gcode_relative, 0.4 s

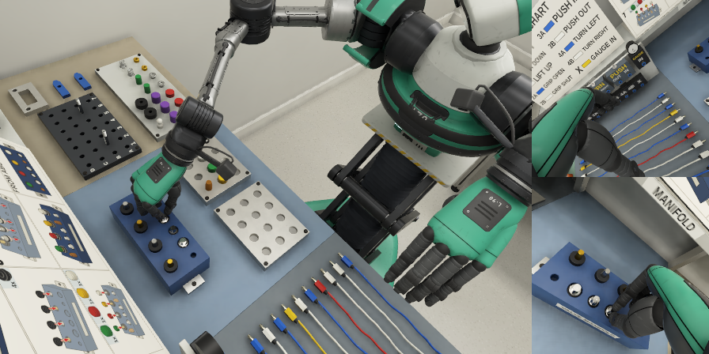R 658 -198 74, 0 0 -100, 100 0 0, 0, tips 15 35 125, 17 51 125, 7 43 73, -10 41 65, -22 39 59. L 475 182 296, 0 0 -100, -100 0 0, 96, tips 15 12 123, 21 -106 124, 4 -106 125, -13 -107 122, -28 -104 102. Base. Camera 814 157 727, -47 -37 -80, -74 66 13

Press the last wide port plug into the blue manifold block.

T1 G91 G1 X-21.8 Y-15.6 Z16.8 A0.0 B0.0 C0.0 S11.1
T1 M100 (thumb) -0.1 -0.1 0.0
T1 M100 (index) 0.4 1.5 -0.2
T1 M100 (ring) 0.0 -1.1 1.0
